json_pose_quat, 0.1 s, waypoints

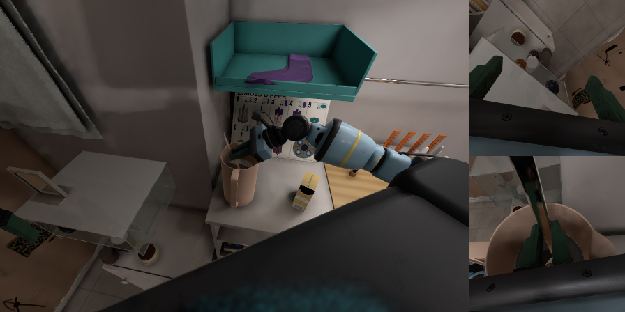R 485 -186 222, 36 74 -56, 91 -40 5, 12. L 368 348 281, 0 0 -100, 0 100 0, 110. Base. Camera 90 -30 643, 65 -26 -71, -37 -93 0
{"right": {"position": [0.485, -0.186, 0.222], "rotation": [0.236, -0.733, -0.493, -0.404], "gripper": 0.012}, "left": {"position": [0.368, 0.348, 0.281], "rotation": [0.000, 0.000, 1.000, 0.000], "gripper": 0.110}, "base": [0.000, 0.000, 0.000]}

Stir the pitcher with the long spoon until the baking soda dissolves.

{"right": {"position": [0.484, -0.178, 0.228], "rotation": [0.253, -0.729, -0.484, -0.414], "gripper": 0.000}, "base": [-0.001, 0.000, 0.000]}
